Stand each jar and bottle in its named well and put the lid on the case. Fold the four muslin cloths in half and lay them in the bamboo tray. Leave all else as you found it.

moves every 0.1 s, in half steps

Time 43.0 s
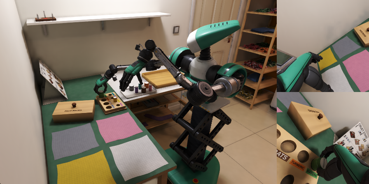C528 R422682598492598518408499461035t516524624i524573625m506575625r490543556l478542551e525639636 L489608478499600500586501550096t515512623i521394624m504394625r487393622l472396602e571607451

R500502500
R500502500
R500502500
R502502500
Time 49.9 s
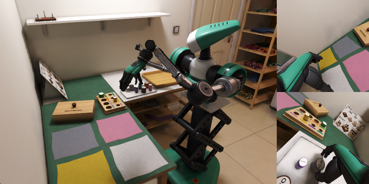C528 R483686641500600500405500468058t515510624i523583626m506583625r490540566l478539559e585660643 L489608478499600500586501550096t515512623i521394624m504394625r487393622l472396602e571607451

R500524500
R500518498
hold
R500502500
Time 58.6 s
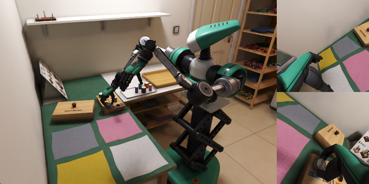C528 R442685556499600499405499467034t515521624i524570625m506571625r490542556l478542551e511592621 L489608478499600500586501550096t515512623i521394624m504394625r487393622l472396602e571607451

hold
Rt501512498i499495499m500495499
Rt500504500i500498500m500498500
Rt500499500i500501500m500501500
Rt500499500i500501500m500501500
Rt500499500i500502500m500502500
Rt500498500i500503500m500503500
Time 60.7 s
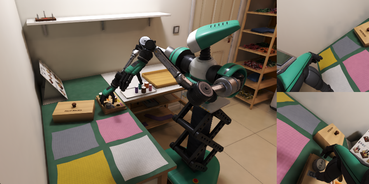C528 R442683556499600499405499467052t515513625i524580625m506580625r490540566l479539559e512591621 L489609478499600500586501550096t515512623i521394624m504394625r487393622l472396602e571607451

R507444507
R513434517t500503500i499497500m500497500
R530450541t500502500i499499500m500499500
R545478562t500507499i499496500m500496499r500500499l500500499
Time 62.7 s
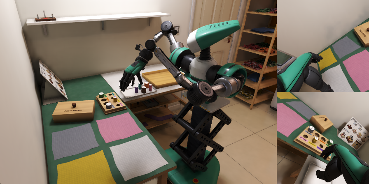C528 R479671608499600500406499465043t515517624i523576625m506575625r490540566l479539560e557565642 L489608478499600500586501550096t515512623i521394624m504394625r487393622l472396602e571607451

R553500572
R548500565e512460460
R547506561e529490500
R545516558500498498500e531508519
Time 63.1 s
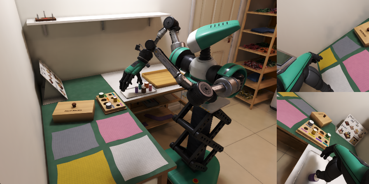C528 R490672622499600500406499465043t515517624i523576625m506575625r490540566l479539560e561557635 L489609477499600500586501550096t515512623i521394624m504394625r487393622l472396602e571607451

R535526548
R517536526
R505534507
hold
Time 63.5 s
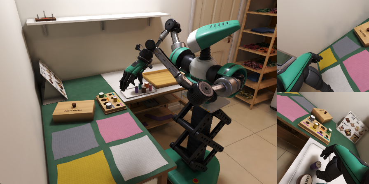C528 R495678629500600500407500464043t515517624i523576625m506575625r490540566l479539560e564562642 L489608478499600500586501550096t515512623i521394624m504394625r487393622l472396602e571607451

hold
R500498498
hold
R500504500
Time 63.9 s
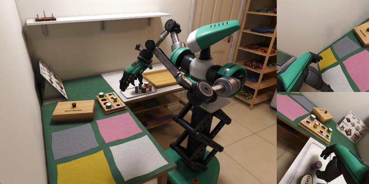C528 R495679629500600500406500465043t515517624i523576625m506575625r490540566l479539560e564562642 L489608478499600500586501550096t515512623i521394624m504394625r487393622l472396602e571607451

R498512502
R497520504
R500530502
R500532500
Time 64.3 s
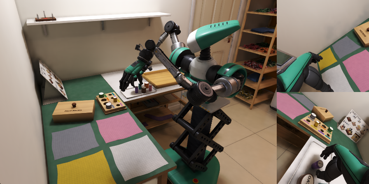C528 R494683629500600500406500465043t515517624i523576625m506575625r490540566l479539560e565567646 L489608478499600500586501550096t515512623i521394624m504394625r487393622l472396602e571607451

R500528500
R500518500
hold
hold
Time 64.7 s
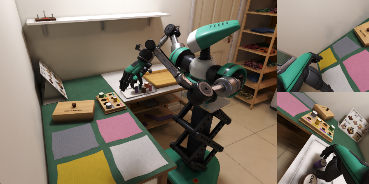C528 R494687629500600500406500465043t515517624i523576625m506575625r490540566l479539560e566573650 L489608478499600500586501550096t515512623i521394624m504394625r487393622l472396602e571607451

hold
Rt500505500i500495500m500495500
hold
Rt500505500i500495500
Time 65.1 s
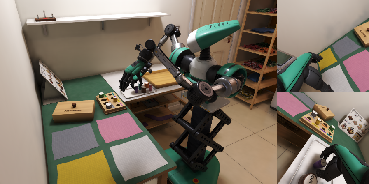C528 R494687629500600500406500465035t515521624i523571625m506571625r490540566l479539560e566573650 L489608478499600500586501550096t515512623i521394624m504394625r487393622l472396602e571607451

Rt500505500i500495500m500495500
Rt500504500i500495500
Rt500504500i500495500m500495500
Rt500505500i500495500m500495500
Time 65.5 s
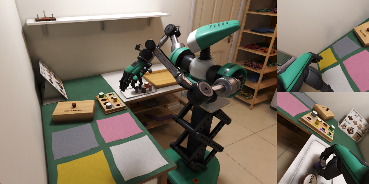C528 R494687629500600500406500465025t515526625i523565625m506566625r490540566l479539560e566573650 L489608478499600500586501550096t515512623i521394624m504394625r487393622l472396602e571607451

Rt500505500i500495500m500495500
Rt500500499i500495500m500501500
Ri500495500m500501500
Rt500508498i500498499m500496499r500500499l500500499
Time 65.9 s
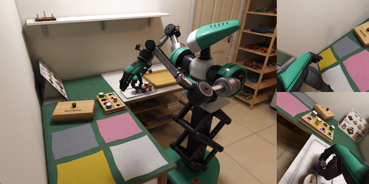C528 R494687629500600500406500465022t515526624i524561626m506566625r490540566l479539560e566573650 L489608478499600500586501550096t515512623i521394624m504394625r487393622l472396602e571607451

Rt501516497i499496498m500492498r500500497l501500497
Rt501512498i499498499m500495499
R500500500t501512497i499496498m499494497r500500497l501501497
Rt501513497i499494498m499492497r500500497l501500497
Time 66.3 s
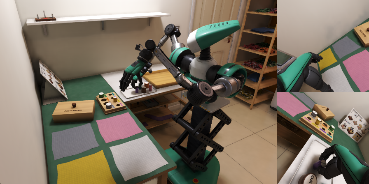C528 R494687629500600500406500465019t515529624i524562625m506565625r490540563l479540556e566573650 L489608478499600500586501550096t515512623i521394624m504394625r487393622l472396602e571607451

Rt501514496r500500497
Rr500500497l500500498
R500496500r500501497l500500498
R500486500m500492497l500500498
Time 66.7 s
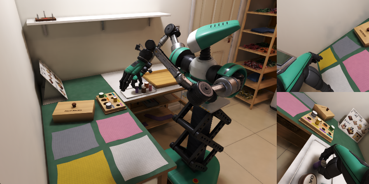C528 R494687629500600500406500465019t515529624i524561625m506565626r490540559l479540554e566572650 L489608478499600500586501550096t515512623i521394624m504394625r487393622l472396602e571607451

R500474500
R502462500r500501498l500501498
R496452497
R487446491
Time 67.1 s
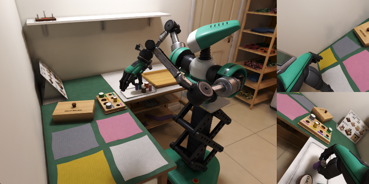C528 R494678629500600501406500465019t515529624i524561625m506565626r490541557l479540552e564563643 L489608478499600500586501550096t515512623i521394624m504394625r487393622l472396602e571607451

R475454481r499501499l500501499
R461474470
R450492463
R447500461
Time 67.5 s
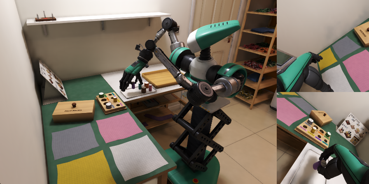C528 R486673623500600500407500464019t515529624i524561625m506565626r490542556l478541551e558558636 L489608478499600500586501550096t515512623i521394624m504394625r487393622l472396602e571607451

R447500461
R447498459t501515496i499493498m500490496r500501499
R447498459500502502500t501517495i499492498m500489496
R447498461t501519494i499491497m500488495
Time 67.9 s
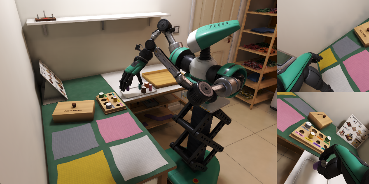C528 R475673614500600500406500465018t515529624i524561625m506565625r490543556l478541551e549561634 L489608478499600500586501550096t515512623i521394624m504394625r487393622l472396602e571607451

R447498461
R447498461m499489495
R447500461498500502500
R447498461
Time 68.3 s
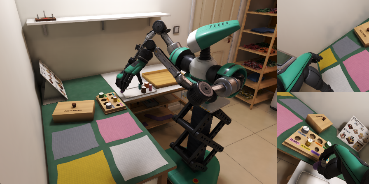C528 R462674605500600499406500465018t515529624i524560625m506564625r490543556l478541551e539562629 L489608478499600500586501550096t515512623i521394624m504394625r487393622l472396602e571607451

R447498461500500502500
R447496461
R448498463
R448498463500500502500
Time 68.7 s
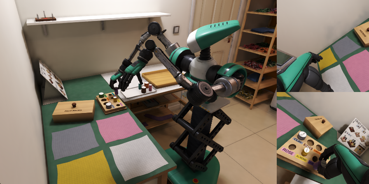C528 R451674596500600500406499465018t515529624i524560625m506564625r490543556l478541551e529563618 L489608478499600500586501550096t515512623i521394624m504394625r487393622l472396602e571607451

R456504467
R470514478
R484520489
R495520497t501517495i498494498m500490496
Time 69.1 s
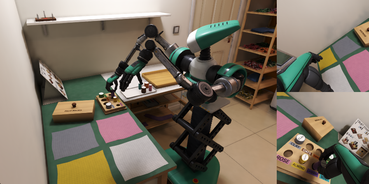C528 R445677592499600499406499465018t515529624i524560625m506564625r490543556l478541551e522566613 L489609478499600500586501550096t515512623i521394624m504394625r487393622l472396602e571607451

R498514500t501514497i498496499m500492497
hold
Rt501514496
Ri499494498
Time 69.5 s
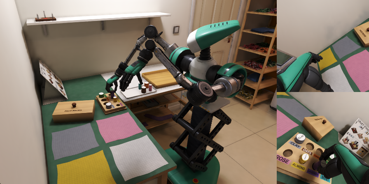C528 R445678592499600499406499465019t515529625i523561625m506564625r490543556l478541551e522568616 L489608478499600500586501550096t515512623i521394624m504394625r487393622l472396602e571607451

hold
hold
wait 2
R500500500
R498502500
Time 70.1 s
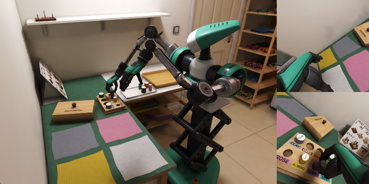C528 R445678592499600499406499465019t515529624i523561625m506564625r490543556l478541551e522568616 L489608478499600500586501550096t515512623i521394624m504394625r487393622l472396602e571607451

R500504500
R500504500
hold
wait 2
R502500500
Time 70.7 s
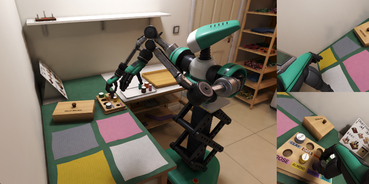C528 R445679592499600499406499465019t515529624i523561625m506564625r490543556l478541551e522569617 L489608478499600500586501550096t515512623i521394624m504394625r487393622l472396602e571607451

R502502500
R500504500
hold
R500502498
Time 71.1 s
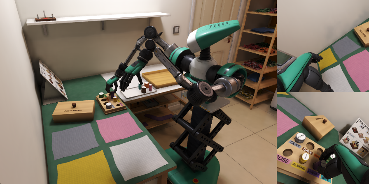C528 R445680592499600499406499465019t515529624i523561625m506564625r490543556l478541551e522570618 L489608478499600500586501550096t515512623i521394624m504394625r487393622l472396602e571607451

R502502498
R502502500t500514496i500495498
R500502500
R500502500
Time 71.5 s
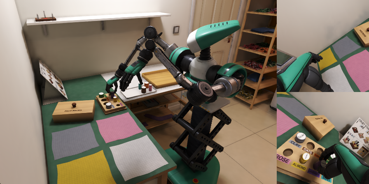C528 R445680592499600499406499465018t515529624i524561625m506564625r490543556l478541551e522571619 L489608478499600500586501550096t515512623i521394624m504394625r487393622l472396602e571607451

hold
hold
hold
R500502500
R500506500
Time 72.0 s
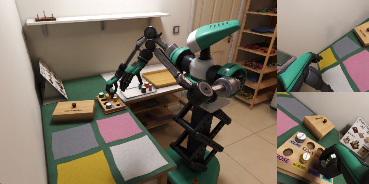C528 R445681592499600499406499465018t515529624i524561625m506564625r490543556l478541551e521571620 L489608478499600500586501550096t515512623i521394624m504394625r487393622l472396602e571607451

R500508500
R500510500
R500508500
R500508500
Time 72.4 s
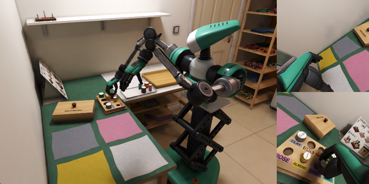C528 R445683592499600499406499465018t515529624i524561625m506564625r490543556l478541551e521574622 L489608478499600500586501550096t515512623i521394624m504394625r487393622l472396602e571607451

R500508500
R500508500
hold
hold
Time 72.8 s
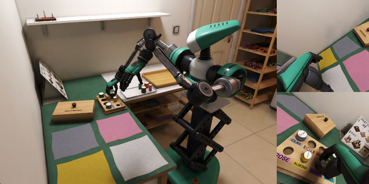C528 R445685592499600499406499465018t515529624i524561625m506564625r490543556l478541551e521576624 L489608478499600500586501550096t515512623i521394624m504394625r487393622l472396602e571607451

hold
Rt500507498i499498499m500495498
Rt501500500i500499500m500499500
Rt500499500i500501500m500501500
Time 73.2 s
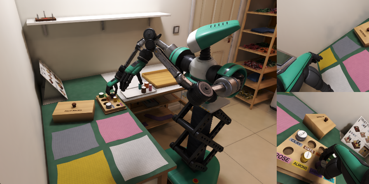C528 R445684592499600499406499465021t516527625i524561625m506565626r490543556l478541551e521576624 L489608478499600500586501550096t515512623i521394624m504394625r487393622l472396602e571607451

Rt500499500i500502500m500502500
Rt500499500i500503500m500503500
Rt500498500i500503500m500503500
Rt500493500i500509501m500507500r500499504l500500502
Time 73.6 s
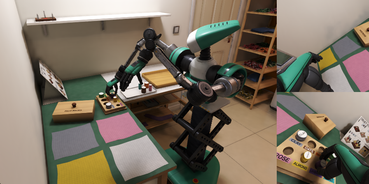C528 R445684592499600499406499465026t515526625i524565625m506569626r490543556l478541551e521576624 L489608478499600500586501550096t515512623i521394624m504394625r487393622l472396602e571607451

Rr500499503l500499503
Ri500506500r500498507l501498506
Ri500503500m500501500r500499504l501499503
hold
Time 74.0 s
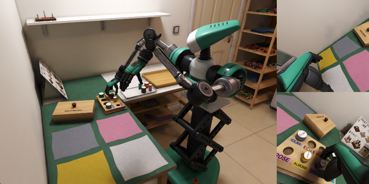C528 R445684592499600499406499465038t515520625i524573626m506574626r490541563l478540557e521576624 L489608478499600500586501550096t515512623i521394624m504394625r487393622l472396602e571607451

Rr500500502l500500502
hold
Rr500500502
Rr500500502l500500502
hold
Rl501500501
R500490500
R500474500
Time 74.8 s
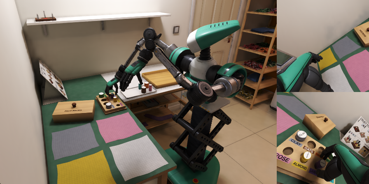C528 R445683592499600499406499465039t515520625i524573626m506574626r490541566l479539559e521575623 L489608478499600500586501550096t515512623i521394624m504394625r487393622l472396602e571607451

R505454503
R513436509e523436448
R528442524t500498500i500503500m500502500e536444473
R550466547500498500500e545464517
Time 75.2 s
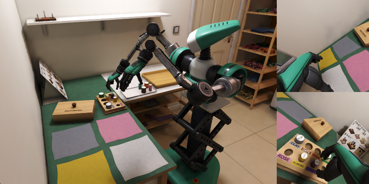C528 R449672595498600499406498465041t515519625i524575626m506575626r490541566l479539559e526564615 L489609477499600500586501550096t515512623i521394624m504394625r487393622l472396602e571607451

R565492562500496500500e552482547
R568500565500496498500e554488554
R568502565500496498500e554490546
R569500563500496498500e552488535
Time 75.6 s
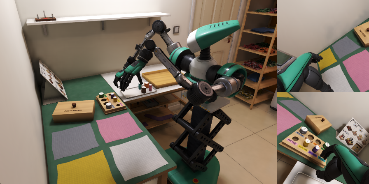C528 R461671607498600499407498463043t515518625i524576626m506576626r490541566l479539559e538561627 L489608478499600500586501550096t515512623i521394624m504394625r487393622l472396602e571607451

R569500563
R569500563500496498500
R568500565
R568500565500496498500
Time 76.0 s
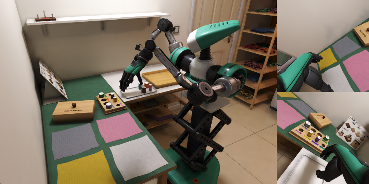C528 R477672623499600499408498460043t515518625i524576626m506576626r490541566l479539559e549559632 L489608478499600500586501550096t515512623i521394624m504394625r487393622l472396602e571607451

R568500565
R568500565502496498500
R566498565
R563498562500496498500e548500516
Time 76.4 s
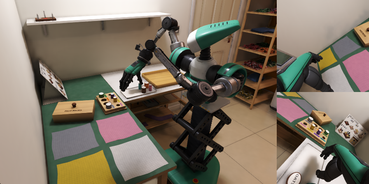C528 R492671636499600500409499458043t515518625i524576626m506576626r490541566l479539559e558556634 L489608478499600500586501550096t515512623i521394624m504394625r487393622l472396602e571607451

R560504557e566518538
R554514554500498498500e556522536
R544526544500498498500
R524536521
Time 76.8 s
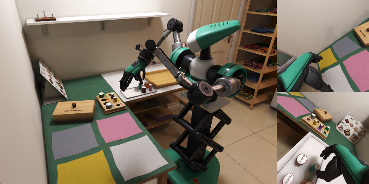C528 R502675646499600499410499457043t515518625i524576626m506576626r490541566l479539559e569560640 L489608478499600500586501550096t515512623i521394624m504394625r487393622l472396602e571607451

R507534506
R500518500
hold
hold
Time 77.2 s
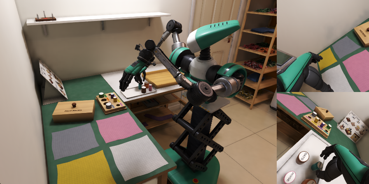C528 R502679646500600500410500457043t515518625i524576626m506576626r490541566l479539559e568563643 L489608478499600500586501550096t515512623i521394624m504394625r487393622l472396602e571607451

hold
R497506505
R496514509
R496526507
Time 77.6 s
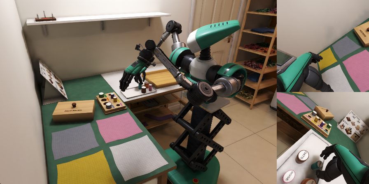C528 R502681647500600500410500457043t515518625i524576626m506576626r490541566l479539559e567564644 L489608478499600500586501550096t515512623i521394624m504394625r487393622l472396602e571607451

R499534504502500500500
R500532500
R500522498
R500512500
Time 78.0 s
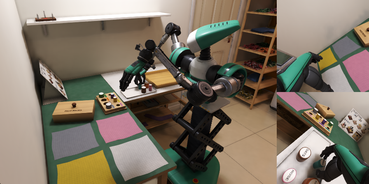C528 R502687648500600500410500457043t515518625i524576626m506576626r490541566l479539559e567569648 L489608478499600500586501550096t515512623i521394624m504394625r487393622l472396602e571607451

R500502500
hold
hold
Rt500504500i500496500m500497500
Rt500506500i500494500m500494500
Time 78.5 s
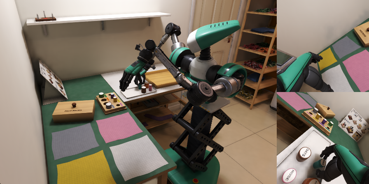C528 R502687648500600500410500457039t515520625i524574626m506574626r490541566l479539559e567570648 L489608478499600500586501550096t515512623i521394624m504394625r487393622l472396602e571607451

Rt500506500i500494500
Rt500505500i500494500m500494500
Rt500505500i500494500m500494500
Rt500505500i500494500m500494500
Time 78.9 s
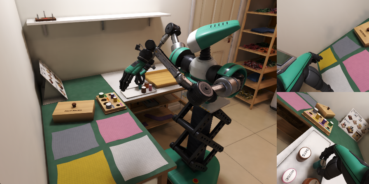C528 R502687648500600500410500457025t516526625i524566626m506566626r490541566l479539559e567570648 L489608478499600500586501550096t515512623i521394624m504394625r487393622l472396602e571607451

Rt500505500i500494500m500494500
Rt499500500i500494500m500499500
Rt499502499i500498499m500498499
Rt500510497i499496498m500495497
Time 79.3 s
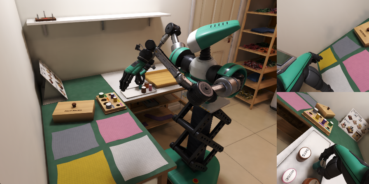C528 R502687648500600501410500457022t515526625i524562626m506564626r490541566l479539559e567570648 L489608478499600500586501550096t515512623i521394624m504394625r487393622l472396602e571607451

Rt502518495i498494498m500492497r500500497l500500497
hold
Rt502515496r500500497
Ri499493498m500492497r500500497l501501498
Rl501501498
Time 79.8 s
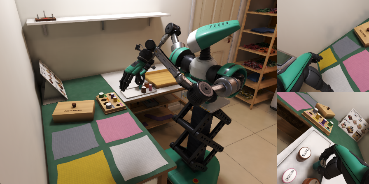C528 R502687648500600500410500457019t515529624i524562626m507564626r490540561l479540555e567570648 L489608478499600500586501550096t515512623i521394624m504394625r487393622l472396602e571607451

Rr500500497l501501498
Rr500501497l500500498
hold
R500490500m499492497r500501497l500500498
R500478500
